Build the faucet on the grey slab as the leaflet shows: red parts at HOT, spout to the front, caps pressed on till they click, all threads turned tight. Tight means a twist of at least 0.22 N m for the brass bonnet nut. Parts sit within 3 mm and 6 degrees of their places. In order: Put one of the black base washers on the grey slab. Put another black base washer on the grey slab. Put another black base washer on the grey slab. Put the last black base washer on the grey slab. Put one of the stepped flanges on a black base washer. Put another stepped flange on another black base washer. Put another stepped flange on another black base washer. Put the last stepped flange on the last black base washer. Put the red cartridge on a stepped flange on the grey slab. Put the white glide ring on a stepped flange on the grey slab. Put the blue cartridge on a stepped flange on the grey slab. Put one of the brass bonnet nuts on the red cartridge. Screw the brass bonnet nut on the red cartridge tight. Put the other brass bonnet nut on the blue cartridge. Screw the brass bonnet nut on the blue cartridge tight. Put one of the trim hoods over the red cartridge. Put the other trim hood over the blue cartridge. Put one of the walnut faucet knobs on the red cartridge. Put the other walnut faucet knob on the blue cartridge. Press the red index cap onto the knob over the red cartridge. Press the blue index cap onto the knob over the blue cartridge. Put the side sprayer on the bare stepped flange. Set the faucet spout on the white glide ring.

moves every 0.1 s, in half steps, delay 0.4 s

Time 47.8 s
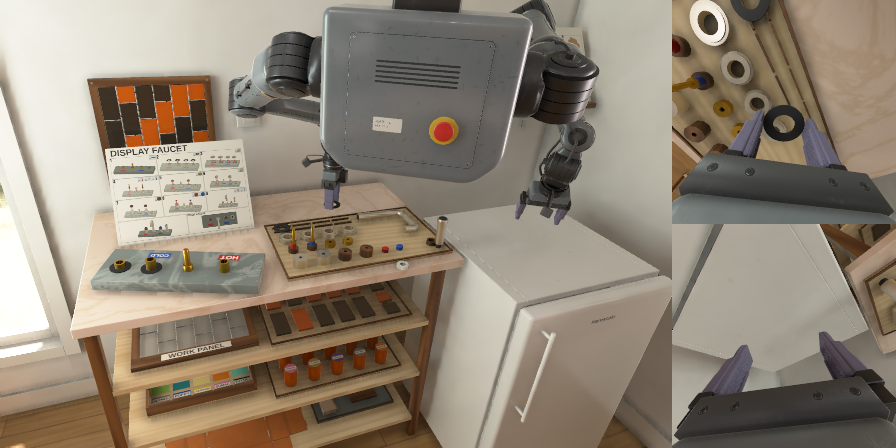C528 R648647536511588545403500524094e613521538 L503668590500600501528499596054e442572555

L428498419500476500500
L428498419497478499500
L429498421497478499500
L427498421500478500500
L426498420500478500500
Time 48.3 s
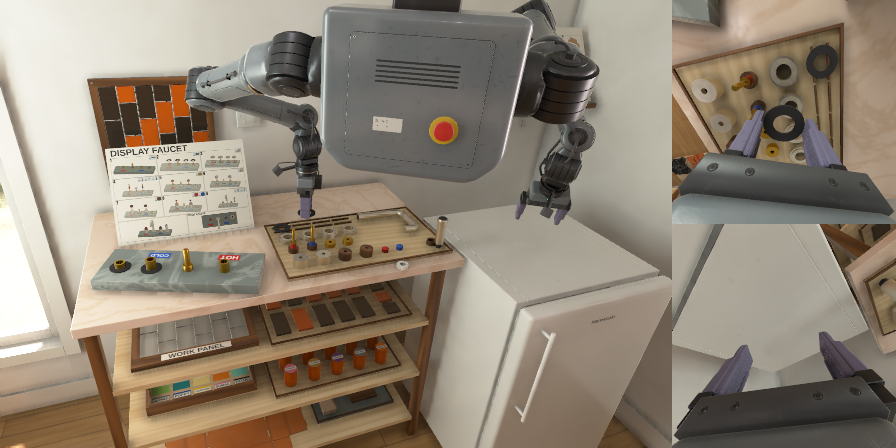C528 R648647536511589545403500524094e613521538 L483665568500600500506500600054e419566540

L428496419500478500500
L429496421500478500500
L428498419500476500500
L429500421500478500500
L436510429499480498500
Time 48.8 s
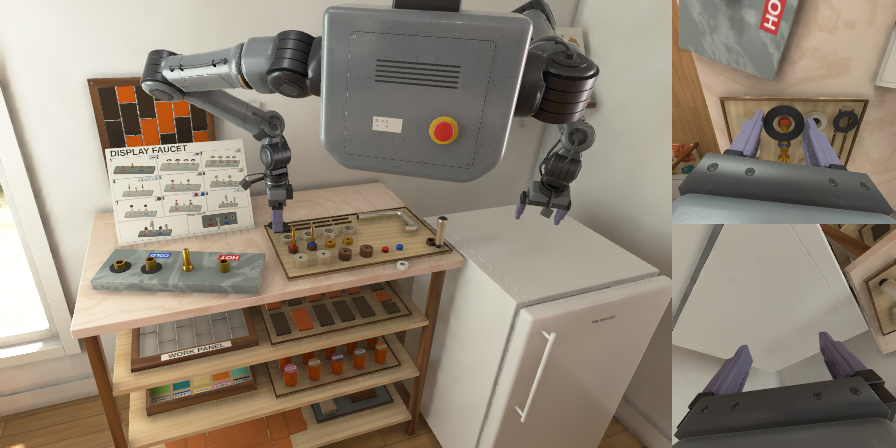C528 R648647536511589545403500524094e613521538 L461664543500600500481500598054e403553519

L446520440499482498500
L467532465500488500500
L487538486
L499524496
hold
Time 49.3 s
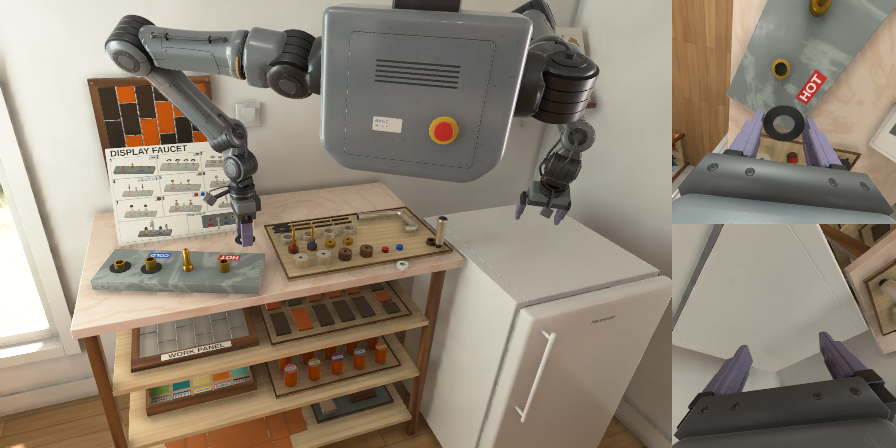C528 R648647535511589545403500524094e613521538 L441664521500600500461500592054e397536502

L498500501
hold
L500500500499500503500
L490500495494500513500
L480500490489500523500
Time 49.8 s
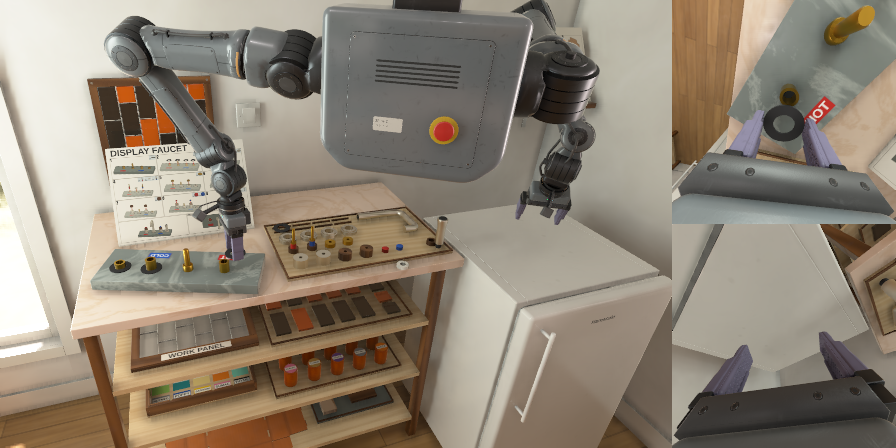C528 R648647536511589545403500524094e613521538 L436671516500600500456500590054e397537503

L475502489486500528500
L475504489486500528500
L480510492486500528500
L486514496489500525500
L496510499494500515500
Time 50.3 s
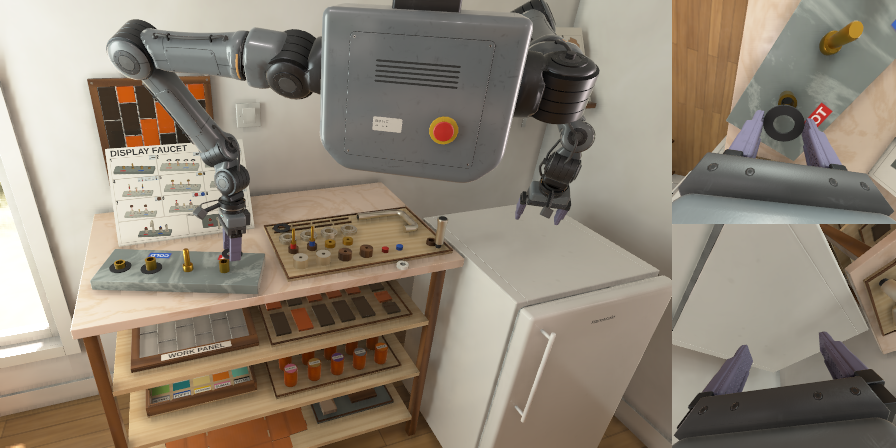C528 R648647536511589545403500524094e613521538 L434671515491599495456500590054e397540505

L497504499498500505500
hold
hold
hold
L500502500
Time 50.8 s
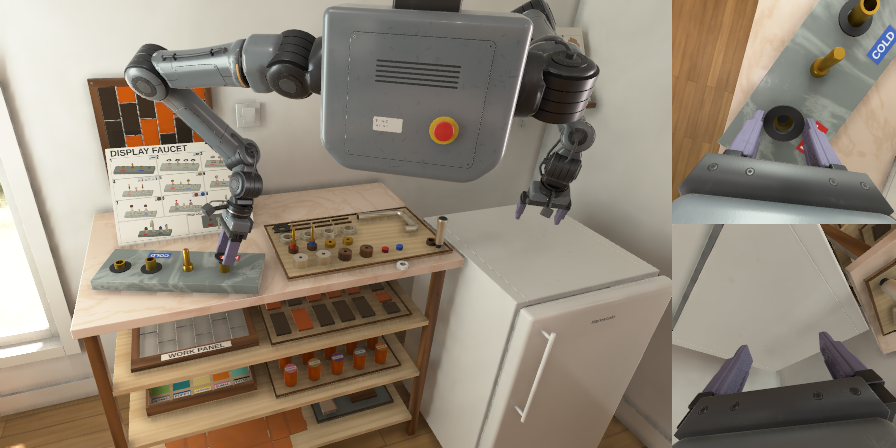C528 R648647536511588545403500524094e613521538 L430673514470594485456500590054e400552513

L500506500
L500508500
L500508500
L499506498501500497500
L497504497504500492500
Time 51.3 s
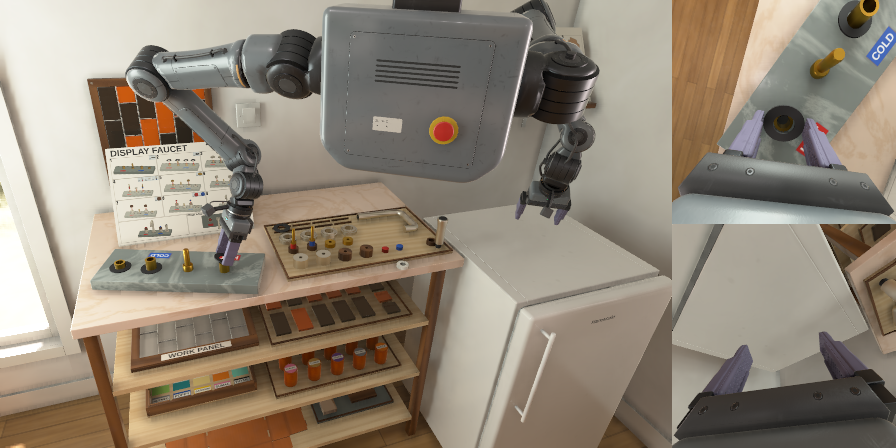C528 R648647536511589545403500524094e613521538 L429674513470594485456500590054e400552513

L497504497507500483500
L497504497512500475500
L497504499516500471500
L500504500514500472500
L500506500511500475500
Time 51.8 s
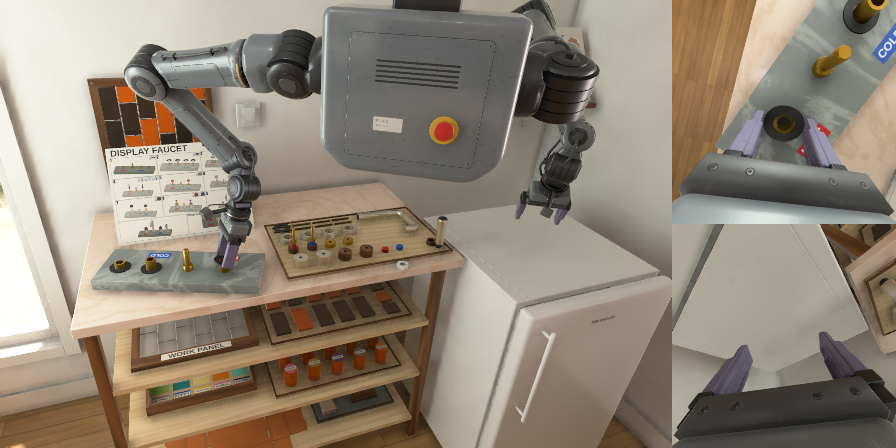C528 R648647536511588545403500524094e613521538 L429676513474596487456500590054e400552512

L500506500509500482500
L500508500505500490500
L498510501
L500510500
L500510500
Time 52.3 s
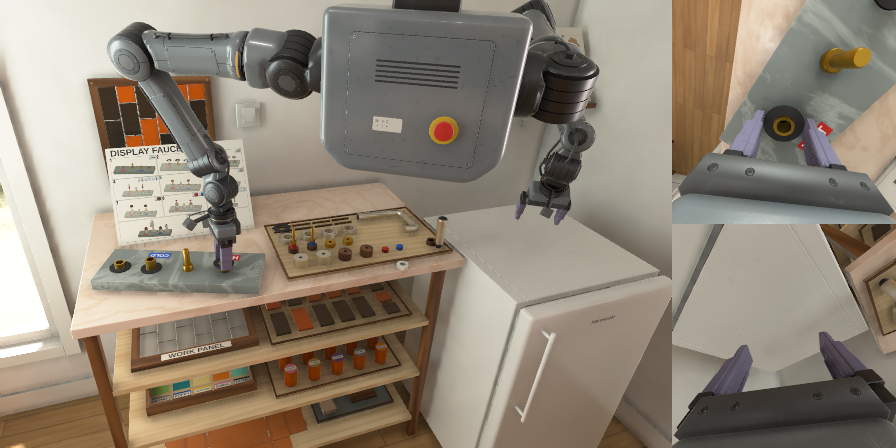C528 R648647536511589545403500524094e613521538 L429677513498600498456500590054e397540505

L500510500
L500510500
L500510500
L500510500
L500508500
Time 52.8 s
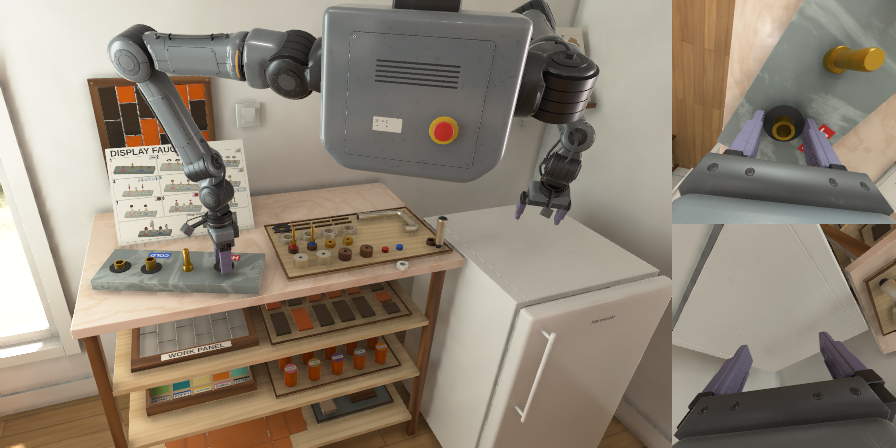C528 R648647536511589545403500524094e613521538 L429680513500600500456500590054e397541505

L500506500
L500506500
L500506500
hold
hold
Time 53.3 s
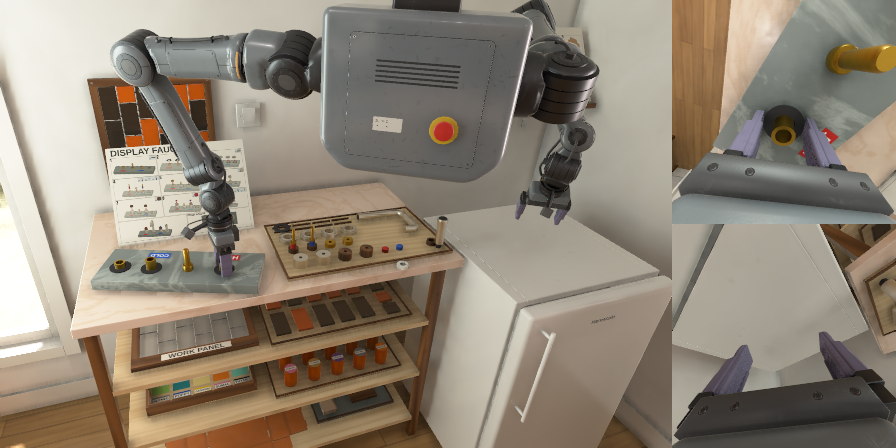C528 R648647536511589545403500524094e613521538 L429682513500600500456500590054e397543506

L500500500
hold
hold
hold
L500500500500500500510
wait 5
L500492500
L500468500
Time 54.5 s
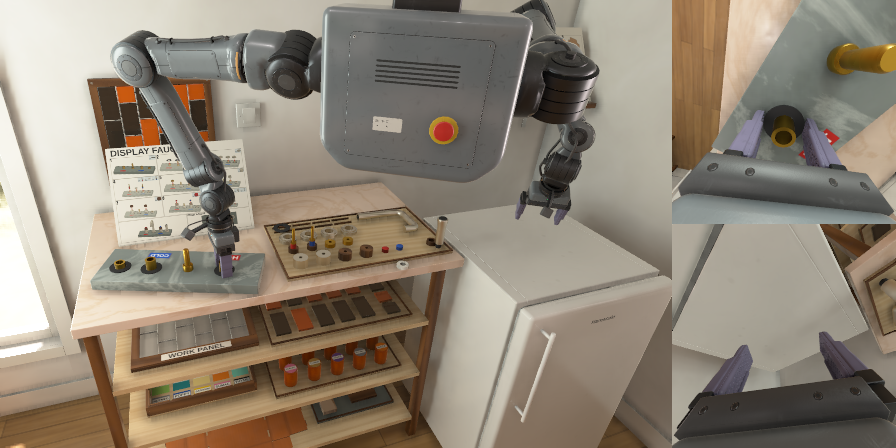C528 R648647536511589545403500524094e613521538 L429683513500600500456500590055e397544506

L504452511500494500500
L517452537500486500500
L533464565500478500500
L542482587500476500500
L547496596500476500500
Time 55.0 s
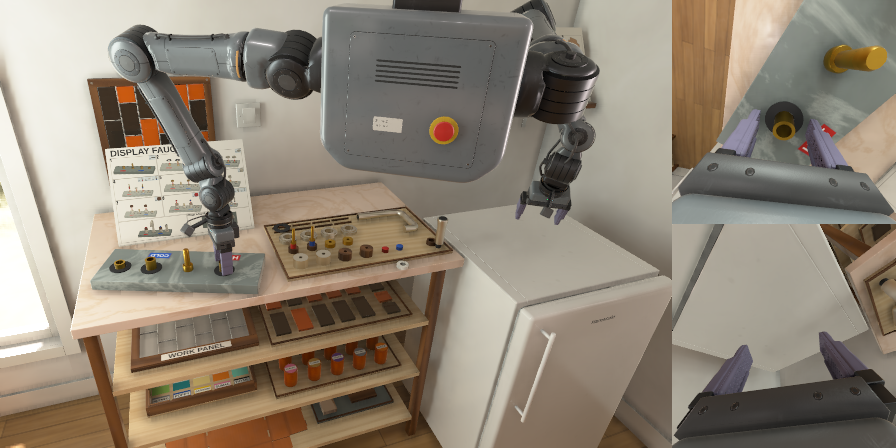C528 R648647536511589545403500524094e613521538 L429678513500600500455500589064e397541505

L548500598500474500500
L547500596500474500500
L546502598500474500500
L546502598500476500500
L548500598500476500500
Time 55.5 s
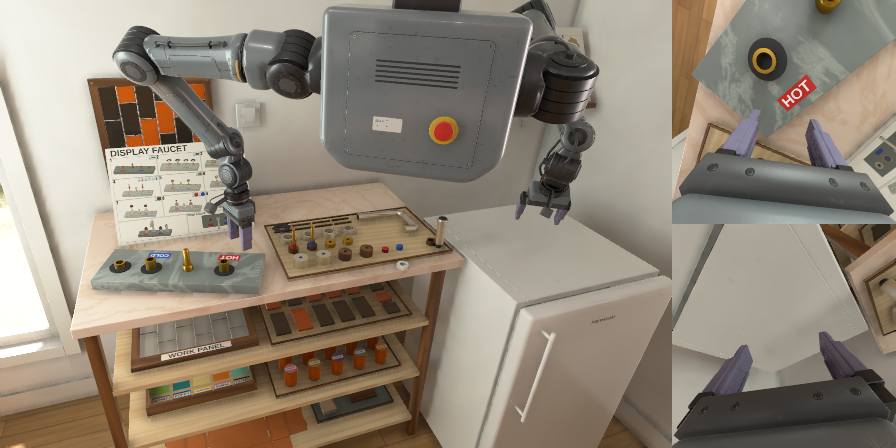C528 R648647536511589545403500524094e613521538 L438672532500600500439500579064e398542508

L548500598501474502500e540546562
L547502596501474502500
L544508593500476500500
L537522578500480500500
L528534558500484500500
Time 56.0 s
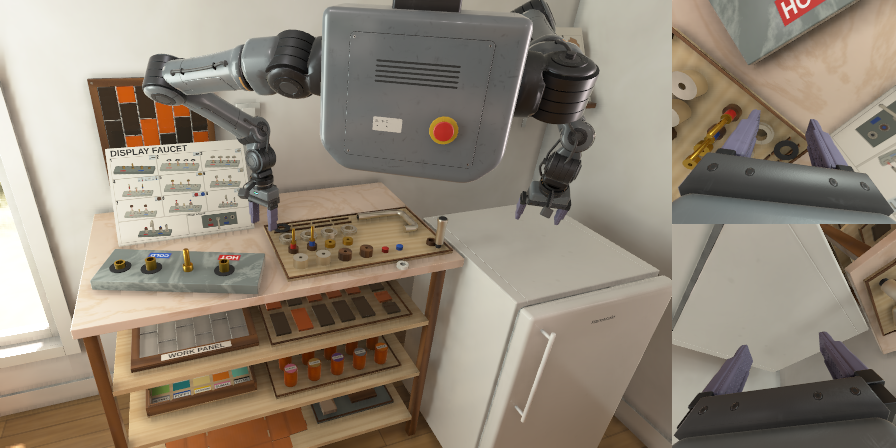C528 R648647536511588545403500524094e613521538 L452672561501600500420500560064e405557521

L516540528
L504536507
L497520499
hold
hold
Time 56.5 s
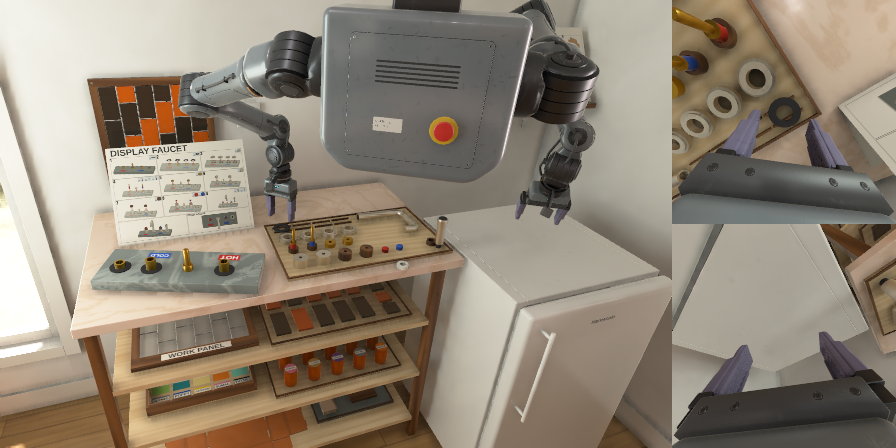C528 R648647536511588545403500524094e613521538 L463678583500600500410501543064e418569536

L500500500
L500504500
L498516501
L498524501
L498524501
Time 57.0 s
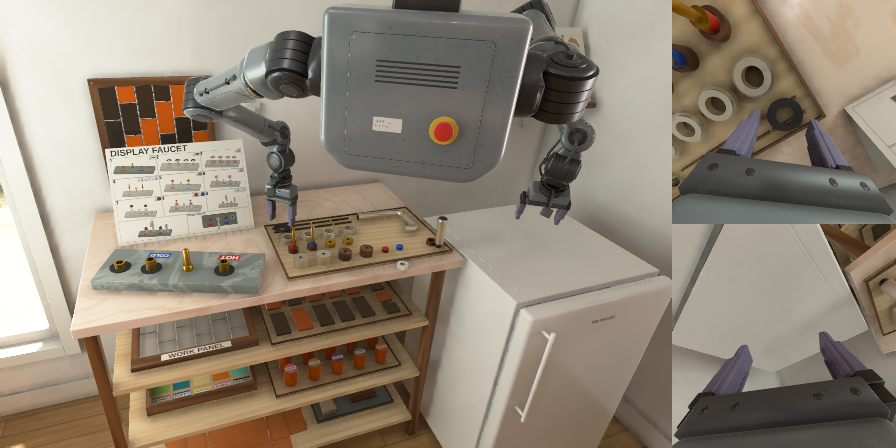C528 R648647536511588545403500524094e613521538 L463681583500600500410500544064e420572537

L498518501
L500510500
hold
hold
L500500500500500500460
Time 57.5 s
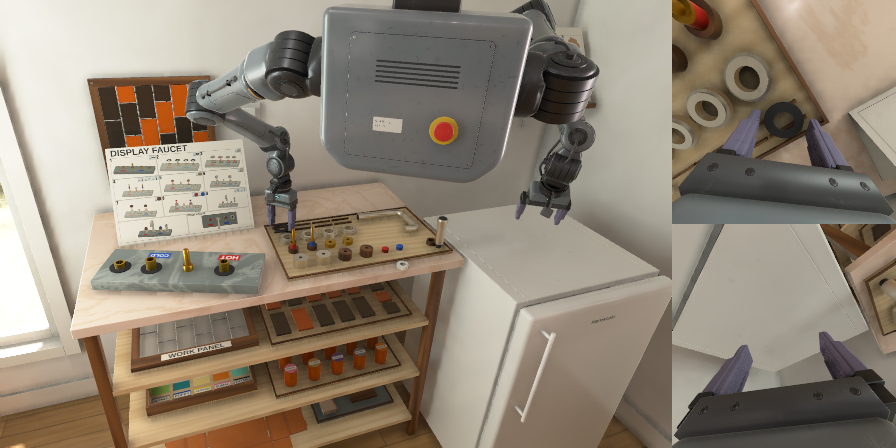C528 R648647536511589545403500524094e613521538 L462686583500600500410500544064e422574538

L500500500500500500460
L500502500500500500460
L500502500500500500460
L500502500500500500490
L500502500500500500490
L500502500500500500490
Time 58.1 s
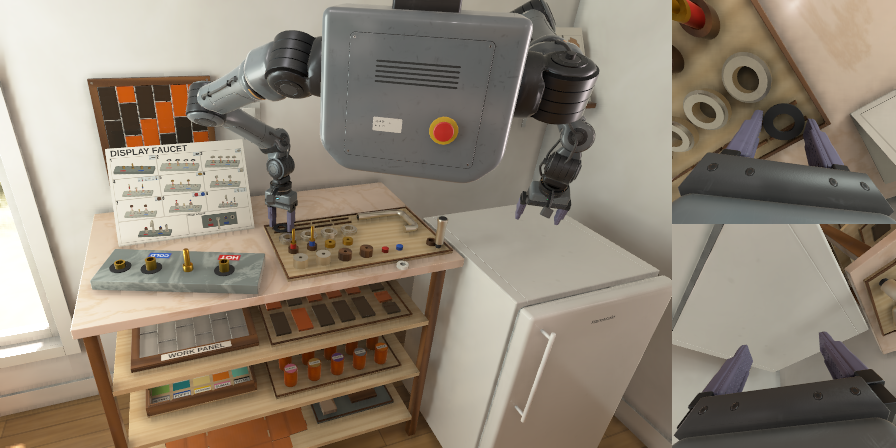C528 R648647536511589545403500524094e613521538 L462687583500600500410500544055e422575538

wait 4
L497476499
L494448494500502500500
L487424487500506500500
L480412477500508500500
L467414460498508501500
L456428445498508501500
L446450434500510500500
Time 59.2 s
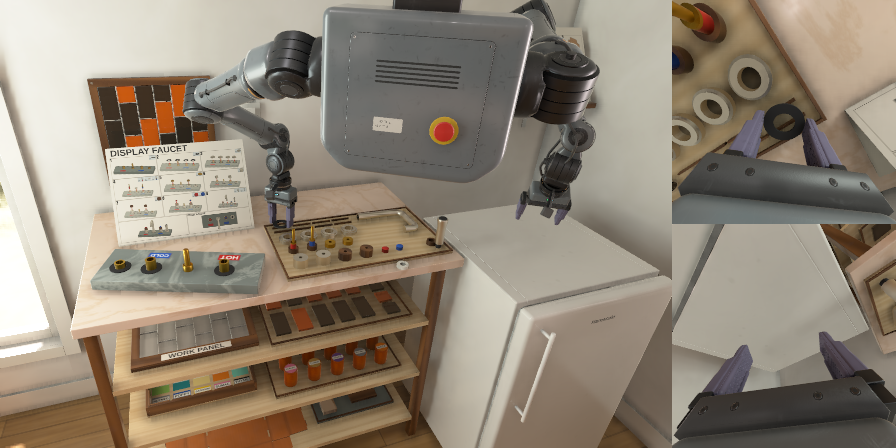C528 R648647536511588545403500524094e613521538 L462681582500600500410500544054e420572537

L438472424500510500500
L434488417497510499500
L434494417497510499500
L432496420500508500500
L432496420500508500500
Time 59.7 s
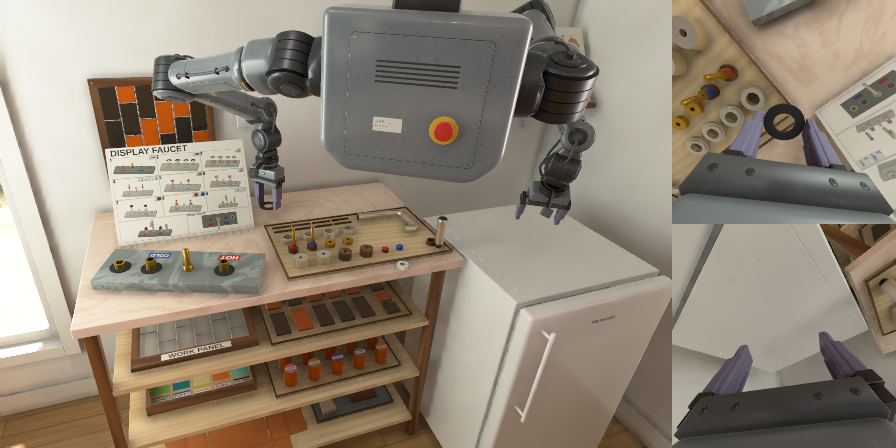C528 R648647536511588545403500524094e613521538 L452661570500600501414499552054e406556525

L432496420500510500500e487438437
L432496420500510500500e492440439
L434496419499508498500e496438444
L435496421499508498500e502440455
L439500426500508500500e505454465
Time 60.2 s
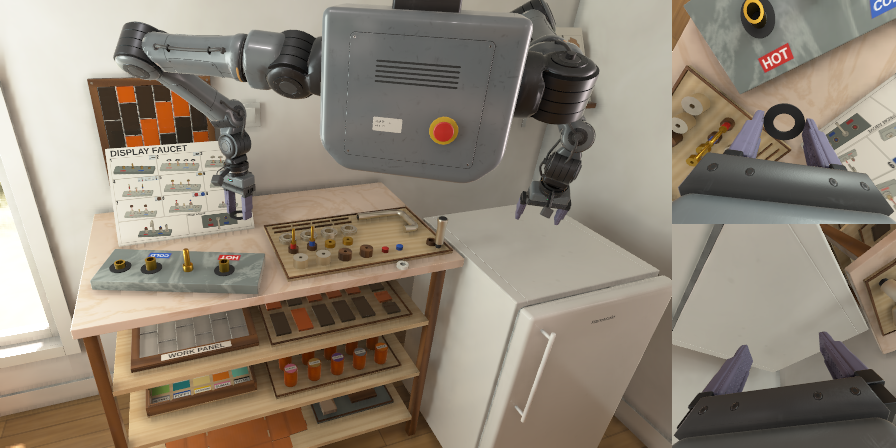C528 R648647536511589545403500524094e613521538 L433658547500600500419500559054e397538506

L448504435500508500500e505468471
L467518460
L486528484
L497520497
L497506499501500502500
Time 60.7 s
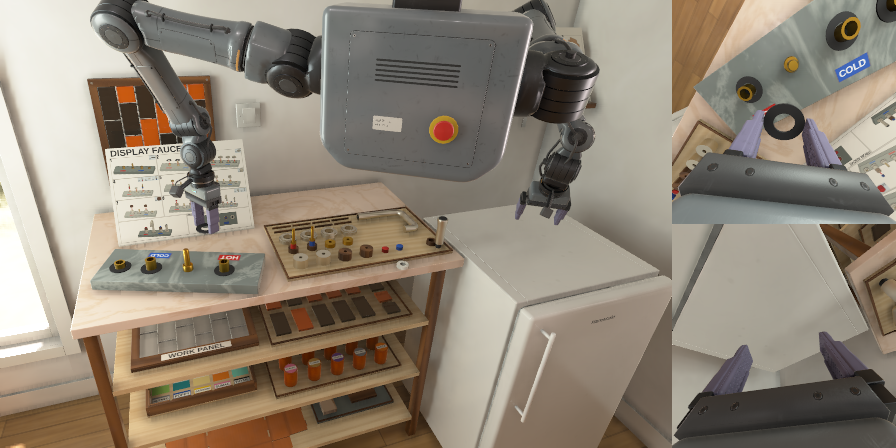C528 R648647536511589545403500524094e614521538 L415658525500600499425501566054e397523492

hold
L502500499
L500502500498500501500
L493502492489500510500
L486502484479500520500
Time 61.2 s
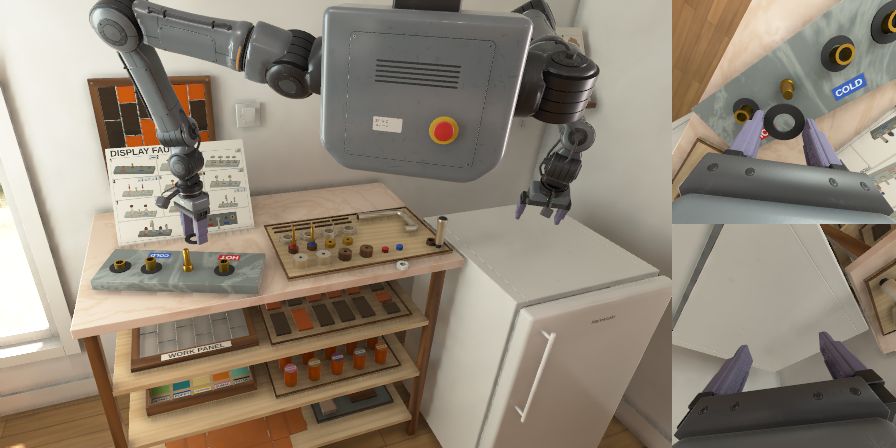C528 R648647536511588545403500524094e613521538 L410662520500600500426500567054e397523492

L485504482475500521500
L483504482474500522500
L484506484477500520500
L487512487484500516500
L492518490491500510500
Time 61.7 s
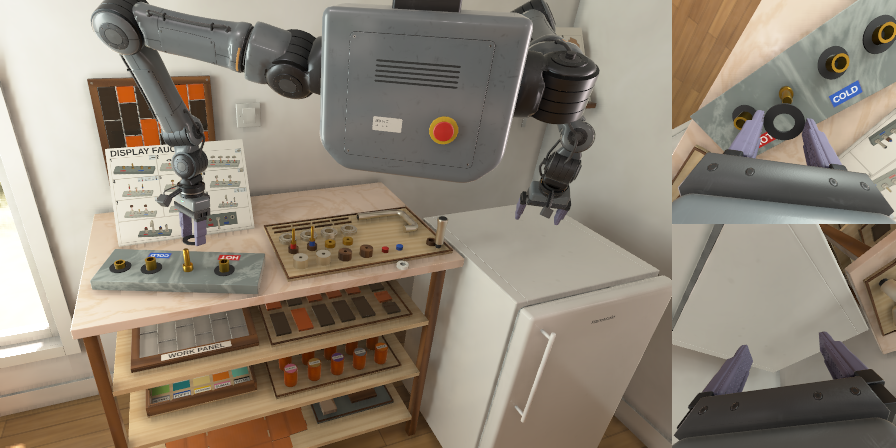C528 R648647536511589545403500524094e613521538 L409662518495600494426500567054e397525495

L497524497
L498526501
L500528500
L502530499
L503532501
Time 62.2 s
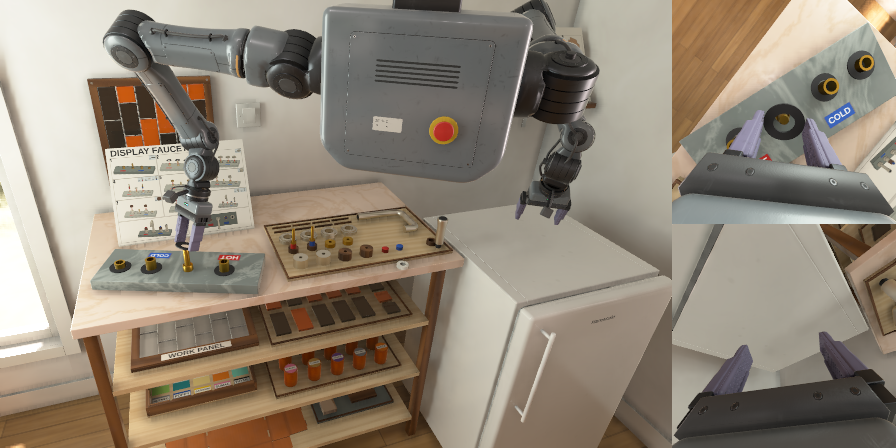C528 R648647536511589545403500524094e613521538 L405665514478594475426500567054e397535503

L501530502
L500526500
L502516499
hold
hold
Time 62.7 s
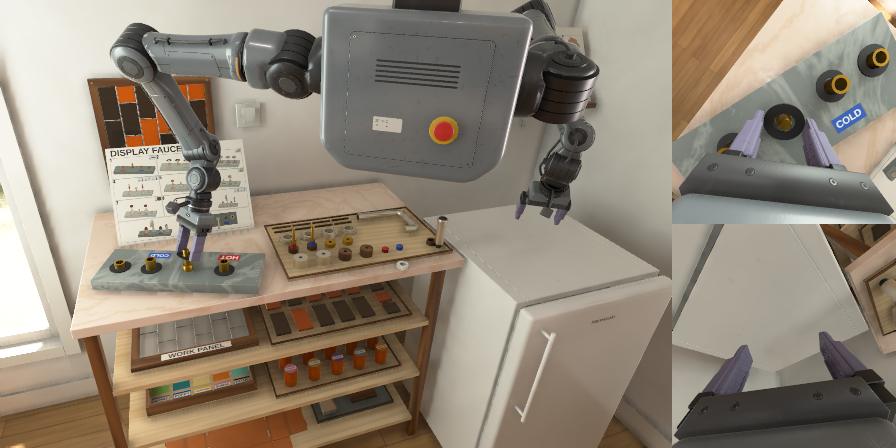C528 R648647536511589545403500524094e613521538 L405673514477594474426500567054e398542507

hold
L500502500
L498504501
L500508500
L500508500
L500506500502500499500
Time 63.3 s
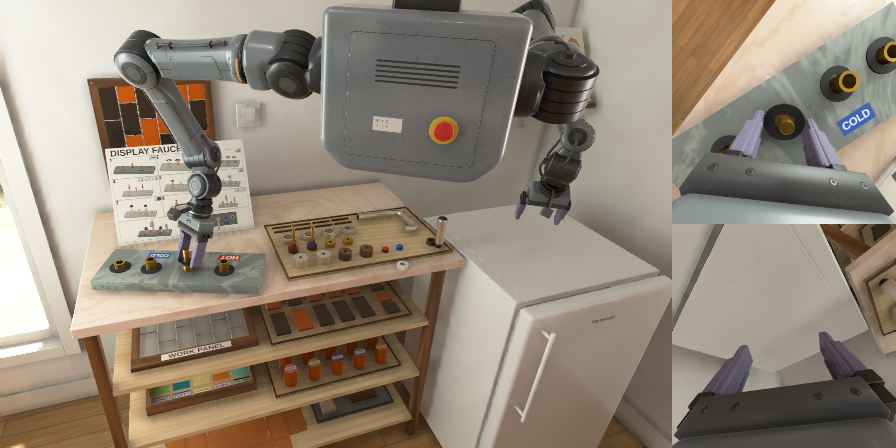C528 R648647536511588545403500524094e613521538 L405677514477594474426500567054e398544508

L497504499505500496500
L496504495509500490500
L497504497518500483500
L497504499523500480500
L499504498523500480500
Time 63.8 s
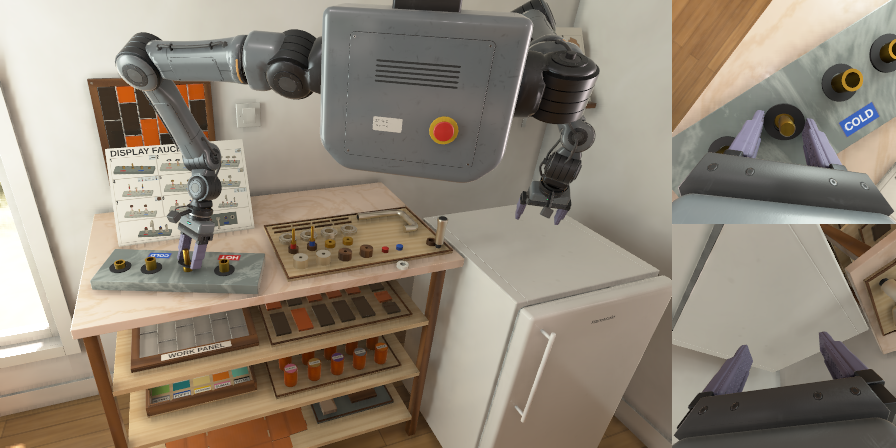C528 R648647536511588545403500524094e613521538 L405679514477594475426500567054e398545509

L499504498521500482500
L500506500518500485500
L500506500511500490500
L500506500504500494500
L500506500
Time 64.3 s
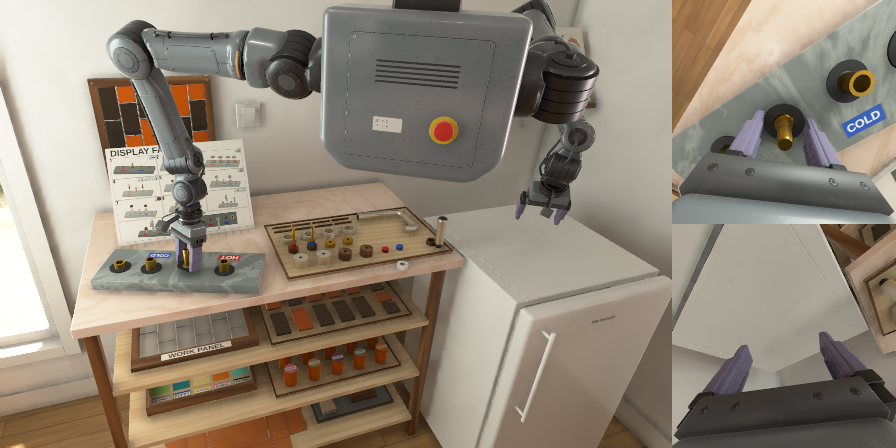C528 R648647536511589545403500524094e613521538 L404680513492599491426500567054e397538504

L500508500
L500508500
L500506500
L500504500
hold
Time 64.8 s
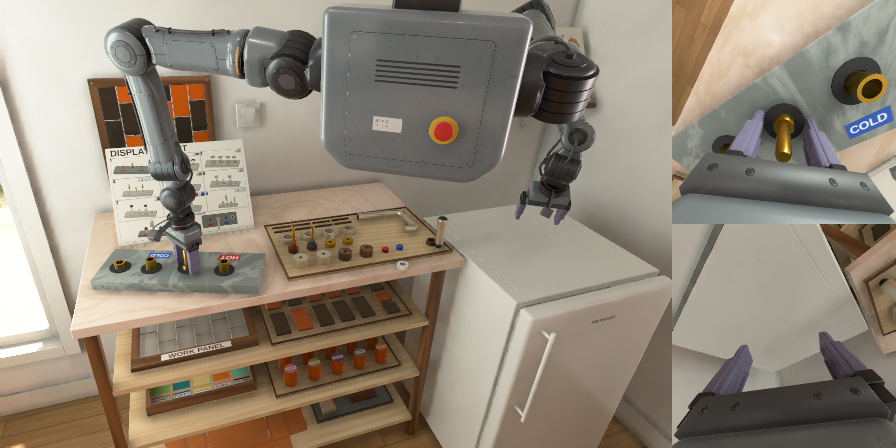C528 R648647536511588545403500524094e613521538 L404682513500600500426500567054e397537503

hold
L500500500
hold
hold
hold
L500500500500500500510
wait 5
L500492500
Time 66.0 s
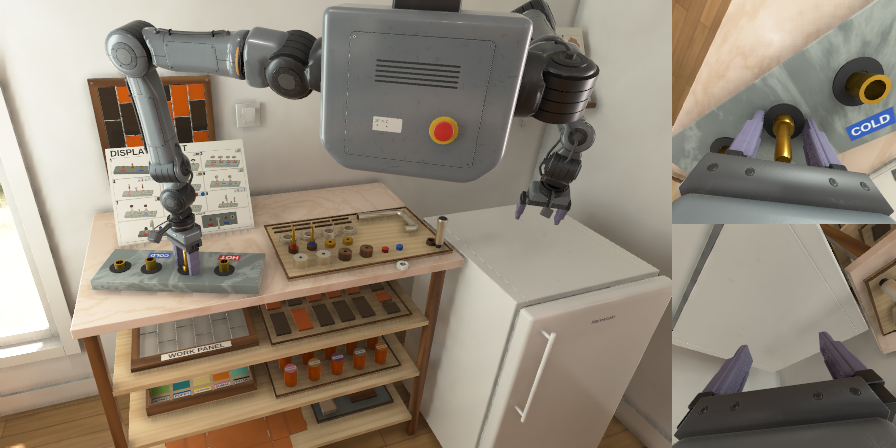C528 R648647536511589545403500524094e613521538 L404683514500600500426500567054e397538503

L500472500
L500448500500502500500
L498422501500504500500
L510420509500508500500
L538446531500512500500
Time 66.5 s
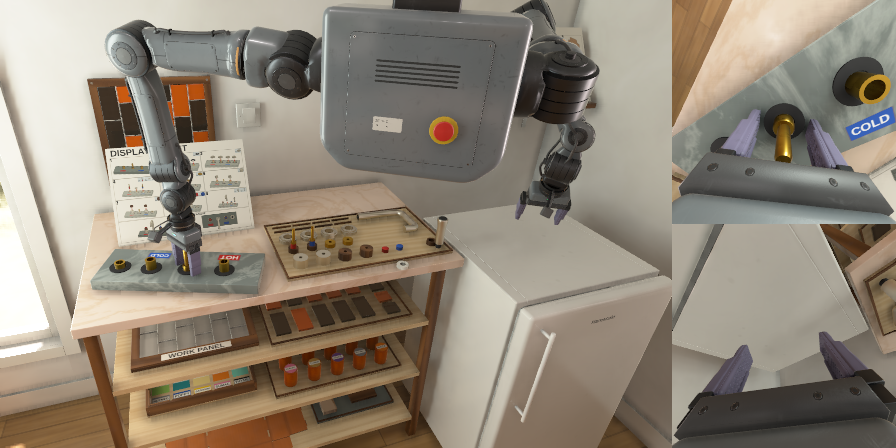C528 R648647536511588545403500524094e613521538 L404682513500600500426500567064e397538503

L564476552500514500500
L576494563500516500500
L577502565500516500500
L579504564500516500500
L579504564500516500500
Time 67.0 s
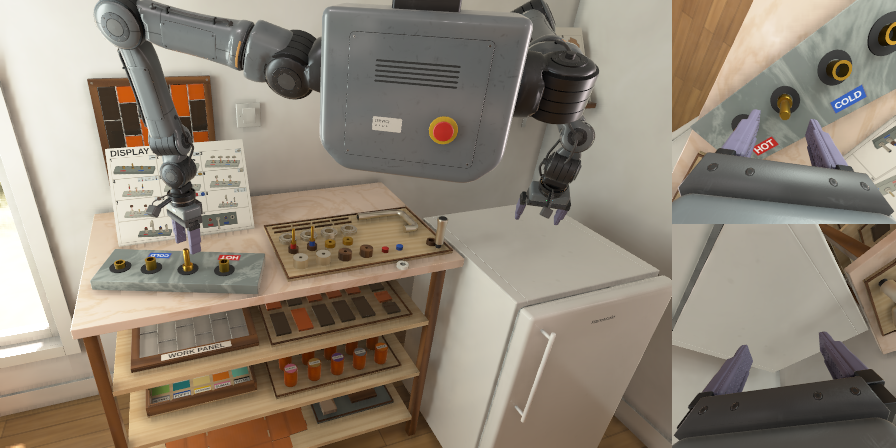C528 R648647535511589545403500524094e613521538 L408665516500600500430500572064e397523497

L580504566500514500500
L580504566500514500500
L577504565500516500500
L577504565500516500500
L579506564500516500500
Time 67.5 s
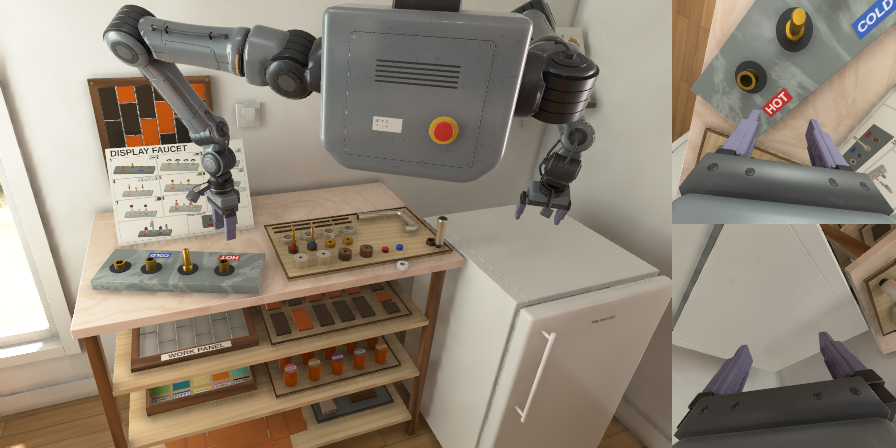C528 R648647536511589545403500524094e613521538 L427664532500600500441500581064e397534504

L579510564500516500500
L576518563500516500500e545566563
L568530557500514500500
L553546543500512500500
L534556526500508500500
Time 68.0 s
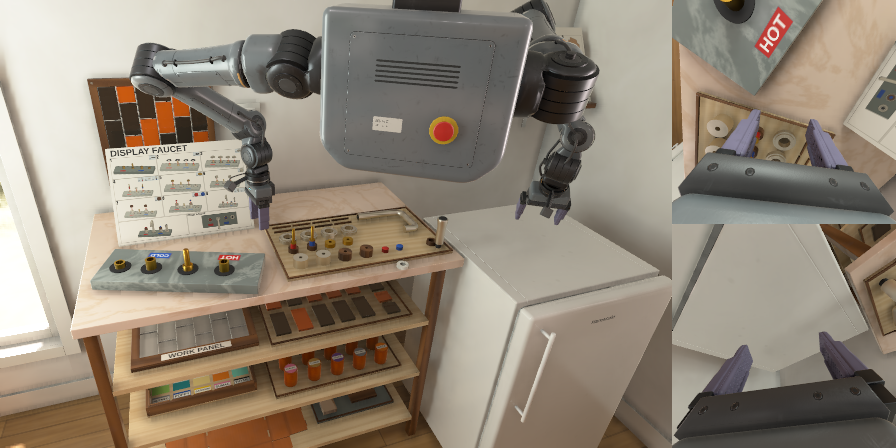C528 R648647536511588545403500524094e613521538 L451666552500600500455500589064e402553517

L517550513500504500500
L506534504
L500516500
hold
hold
